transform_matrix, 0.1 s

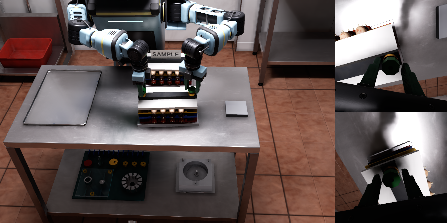R 515 107 160, 0 0 -100, -100 9 0, 42. L 504 328 163, 0 0 -100, 45 89 0, 41. Base. Camera 1780 314 1228, -72 -6 -69, -5 100 -3
right matrix: -0.095 -0.996 -0.002 0.515 -0.996 0.095 -0.001 0.107 0.001 0.002 -1.000 0.160; gripper: 0.042
left matrix: -0.891 0.453 0.003 0.504 0.453 0.891 0.001 0.328 -0.003 0.002 -1.000 0.163; gripper: 0.041
base: 0.000 0.000 0.000

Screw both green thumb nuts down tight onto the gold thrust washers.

right matrix: -0.143 -0.990 -0.003 0.515 -0.990 0.144 -0.001 0.107 0.001 0.003 -1.000 0.160; gripper: 0.047
left matrix: -0.872 0.489 0.004 0.504 0.489 0.872 0.000 0.328 -0.004 0.002 -1.000 0.163; gripper: 0.042
